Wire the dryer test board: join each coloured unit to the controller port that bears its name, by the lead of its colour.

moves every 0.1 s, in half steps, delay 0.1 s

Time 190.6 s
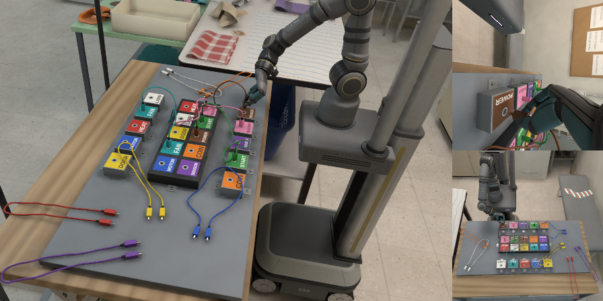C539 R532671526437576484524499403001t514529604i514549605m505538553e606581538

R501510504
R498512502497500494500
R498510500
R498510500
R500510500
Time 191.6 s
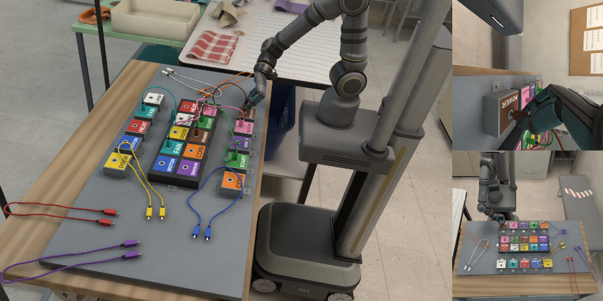C539 R533674527440578482524495403001t514530604i514549605m505538553e602581538

R499510504500498500500t504528486i506471484
R499514504500496500500i506471483
R499514504500490500500
R497514505500484500500
R495514507502476498500
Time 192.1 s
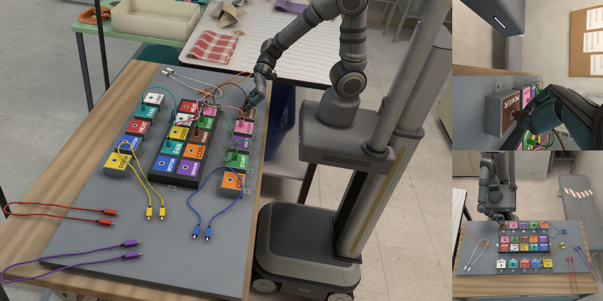C539 R533675527440578480526495403001t513530604i513549605m505538553e600582538

R495516507502468498500e446514493
R493516507502464498500
R493516505502462500500
R493516505502462500500t505528486
R494508503500472500500
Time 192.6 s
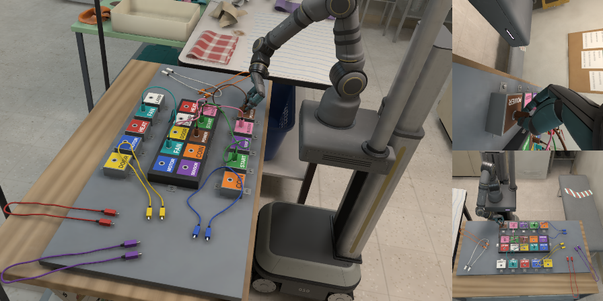C539 R533676527445578468545495411001t512530604i513549605m505538553e592584538

R496502501
R496500499
hold
hold
R498502500
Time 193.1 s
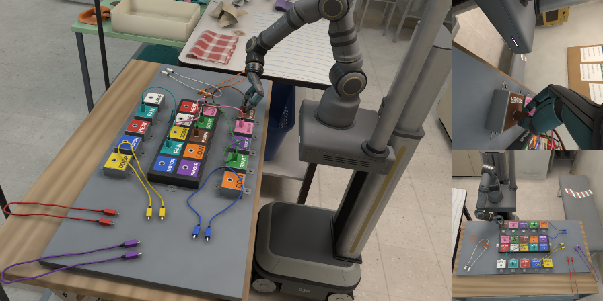C539 R532676527450578462556495417001t511530604i513549605m505538553e588586537

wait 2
R498500500t502515494i503484493
R498498500t500501500i500499500
Rt500499500i500501500
R498496500t500499500i500501500
R503492504t500499500i500501500
R507482507t500498500i500502500
R517462515t500493500i499507500m500498503
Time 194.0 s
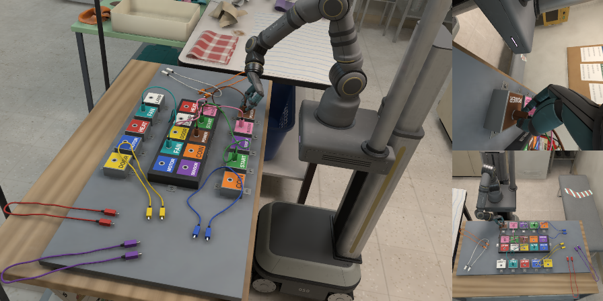C539 R532676527450578462556495417005t512528604i513552606m505538553e588585537

R526446522t501493500m500499503
R531436525t501495500i500504500m500499506
R533436525m500500504
R523454518
Rm500500502
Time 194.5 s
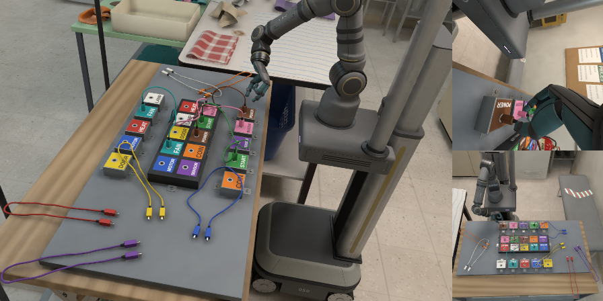C539 R537666531449578462555496417014t512521604i513558606m505536558e598582538

Rm500500502
Rm500500502
Rm500500502
Rm500500502
R494484499t501494501i500505500
R487458496498502502500i500506500
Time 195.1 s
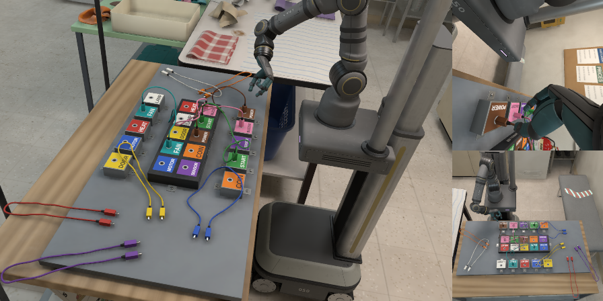C539 R539663532450578462556495417014t512520604i513558606m505536562e601581539

R465432486489506508500t500495500
R434412471478514516500
R403404458468520524500
R386400451460522529500
R380400452455524532500
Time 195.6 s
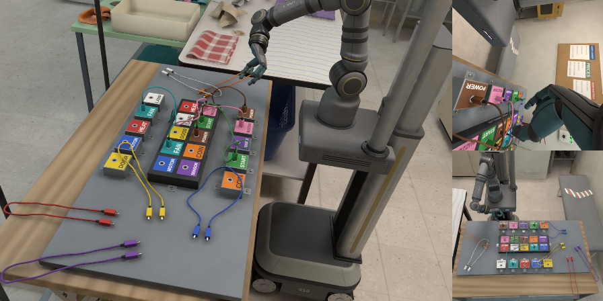C539 R528648527440568458550490414023t513515604i513564606m505536562e603581538

R378398454451526535500
R377396461447528536500
R376392467443530536500
R378390479439532535500
R381390490435534534500
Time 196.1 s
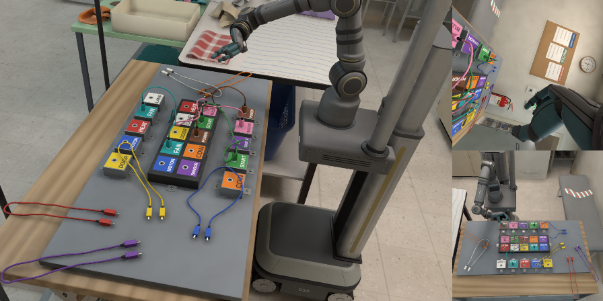C539 R502626518420537452538470413023t513514604i513564606m505536562e596583537

R387390506433534532500
R394394521430534530500
R405400535428536529500
R413408550427536525500
R422418562427536523500
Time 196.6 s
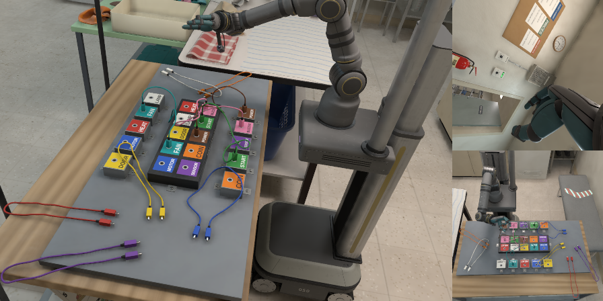C539 R480603520407499464529439427023t513514604i513564606m505536562e585587537

R428430576427536521500
R436442588426536517500
R444456597425536515500
R452470606425536513500
R457484613425536511500
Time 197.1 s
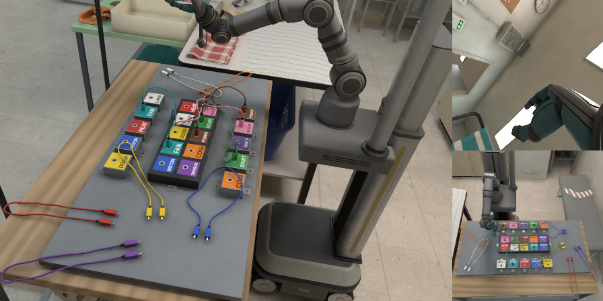C539 R467589536403475494525412459023t513514604i513564606m505536562e577592537

R464498618422536508500
R470512621422534506500
R476528620421534504500
R481542621423532503500
R484558618423532501500
